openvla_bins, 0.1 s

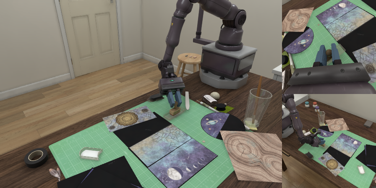R 136 34 791, 16 86 -48, -98 11 -14, 17. Camera 496, -2 -86 -51

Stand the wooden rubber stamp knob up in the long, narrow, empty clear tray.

128 129 129 128 128 128 0
